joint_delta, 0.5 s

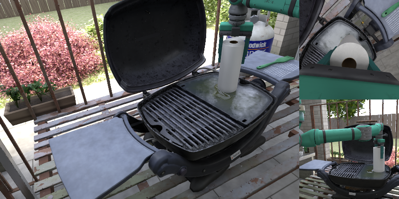R joints 10 91 -87 62 -90 93 -129, 767 235 375, 0 0 -100, 0 -100 0, 90. Camera -207 254 791, 77 32 -55, 34 -94 -8

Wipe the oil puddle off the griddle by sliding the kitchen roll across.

R445501496462500496517491
